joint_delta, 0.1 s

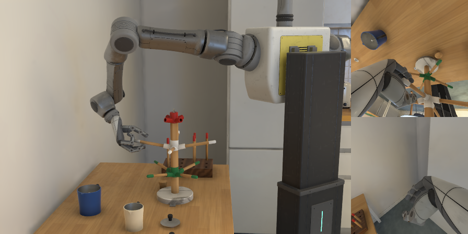R joints -28 86 30 111 -64 48 -160, 465 -399 488, 5 64 -77, 100 -9 -1, 30, tips 15 28 134, 25 73 136, 7 74 135, -11 43 72. L joints 73 90 -116 98 131 -77 67, 307 498 241, -57 -79 -22, 22 -41 88, 30, tips 15 -27 134, 26 -73 136, 7 -73 135, -11 -43 71. Torso joints 902. Base. Camera -1131 1135 647, 86 -47 -19, -48 -88 -2

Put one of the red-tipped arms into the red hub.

L500498501492502495496501t500501500i500500500m500500500r500500500
